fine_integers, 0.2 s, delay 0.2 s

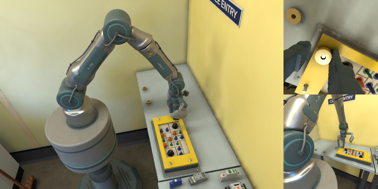R 487 -208 59, 0 0 -100, -14 -99 0, 38. Base. Camera 40 -889 973, 27 69 -67, 89 -45 -11
48682,-20834,5899,31336,-2180,-5,3818,0,0,0

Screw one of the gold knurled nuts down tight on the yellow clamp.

49790,-21009,5987,30379,8097,-32,3818,21,7,1
